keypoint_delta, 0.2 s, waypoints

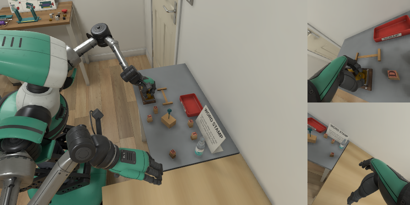R -54 539 241, 0 100 0, 100 0 10, 96, tips 15 -12 123, 21 106 124, 4 106 125, -13 107 122, -28 104 102. L -37 723 756, -1 100 0, -67 -1 -74, 19, tips 16 -30 124, 23 -63 125, 6 -64 124, -10 -40 65, -22 -39 58. Camera 765, -1 72 69, 100 1 0

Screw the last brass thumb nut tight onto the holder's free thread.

R500500501500499500500499500 L501500501503500520492501481t502474490i499510497m499511496r500500498l501499497
